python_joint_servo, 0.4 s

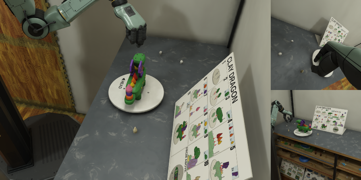R joints 6 9 112 -33 -100 50, 553 -148 134, 0 -1 -100, 37 -93 0, 4, tips 20 39 147, 21 72 148, 8 52 88, -13 48 78. Torso joints 704. Base. Camera 251 -992 715, 24 68 -69, 94 -34 -1
arm.servo_j([0.098, 0.150, 1.957, -0.577, -1.741, 0.880])
arm.gripper.move(0.004)
arm.move_thumb(0.020, 0.039, 0.147)
arm.move_index(0.021, 0.072, 0.148)
arm.move_middle(0.008, 0.052, 0.088)
arm.move_ring(-0.013, 0.048, 0.078)
torso.move(0.704)
base.move(0.000, 0.000, 0.000)

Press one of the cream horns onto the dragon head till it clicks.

arm.servo_j([0.066, 0.109, 1.807, -0.581, -1.615, 1.035])
arm.gripper.move(0.012)
arm.move_thumb(0.019, 0.034, 0.149)
arm.move_index(0.020, 0.078, 0.150)
arm.move_middle(0.008, 0.052, 0.090)
arm.move_ring(-0.013, 0.048, 0.080)
